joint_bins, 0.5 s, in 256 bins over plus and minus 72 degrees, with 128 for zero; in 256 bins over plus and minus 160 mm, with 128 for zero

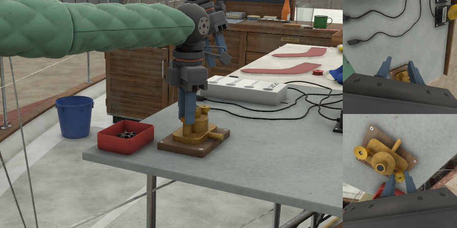R joints 71 35 -84 102 -106 87 25, 744 -60 80, 0 0 -100, 66 -75 0, 25. L joints 76 48 -84 116 -120 81 -54, 751 187 164, 36 -4 -93, 78 -54 32, 44. Torso joints 770. Camera 1071 -1118 424, -31 90 -29, 94 33 2

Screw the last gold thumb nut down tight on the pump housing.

120 127 138 128 122 135 232 0 128 128 128 128 128 128 128 103 128
